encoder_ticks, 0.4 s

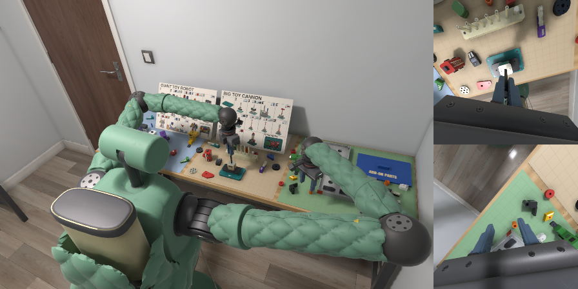R joints 21 110 -24 132 103 -76 72, 478 -526 112, 0 0 -100, 63 78 0, 50. L joints 100 17 -89 115 100 -90 63, 562 -144 147, 0 0 -100, -57 -82 0, 7. Torso joints 457. Camera -435 -554 1058, 71 34 -62, 36 -93 -10
2283,3299,1778,3550,3215,1184,2866,50,3181,2236,1041,3354,3183,1028,2769,7,457

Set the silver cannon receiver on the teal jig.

2283,3299,1778,3550,3215,1184,2866,50,3175,2236,1036,3357,3176,1032,2776,0,457
